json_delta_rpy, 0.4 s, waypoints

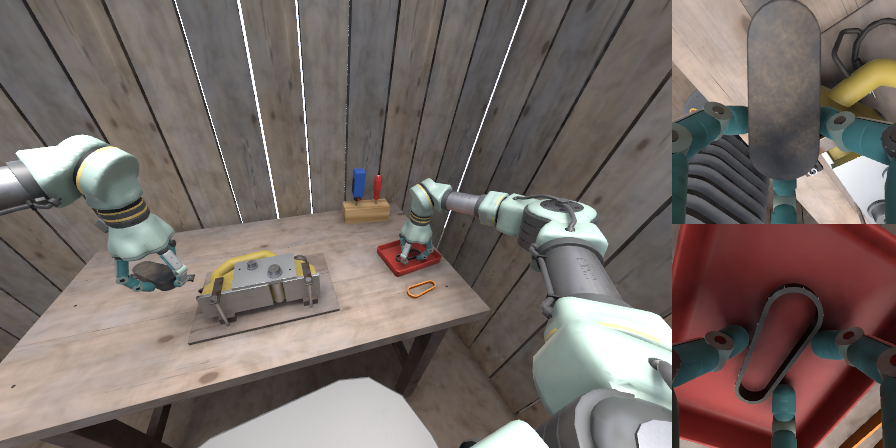R 534 -471 19, 1 -1 -100, -100 5 -1, 47, tips 0 -36 147, 25 15 145, -25 15 145. L 525 182 195, 0 1 -100, 99 -17 -1, 42, tips 0 30 146, 26 -15 145, -25 -14 145. Base. Head -21 36. Camera 108 -33 561, 75 -29 -59, -36 -93 0

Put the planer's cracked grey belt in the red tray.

{"right": {"position": {"x": 0.1, "y": 0.0, "z": 0.1}, "grip": 0.38, "thumb": {"thumb_x": 0.0, "thumb_y": 1.0, "thumb_z": 0.0}, "index": {"index_x": 5.0, "index_y": 2.4, "index_z": 1.2}, "middle": {"middle_x": -4.8, "middle_y": 2.9, "middle_z": 1.8}}, "left": {"position": {"x": 0.0, "y": 0.1, "z": 0.1}, "rotation": {"roll": -0.8, "pitch": -0.4, "yaw": 0.1}, "grip": 0.20, "thumb": {"thumb_x": 1.0, "thumb_y": -29.3, "thumb_z": -15.0}, "index": {"index_x": -35.2, "index_y": 24.9, "index_z": -26.0}, "middle": {"middle_x": 30.0, "middle_y": 17.0, "middle_z": -17.0}}, "base": {"forward": 0.2, "left": -0.5, "turn_left": 0.0}}
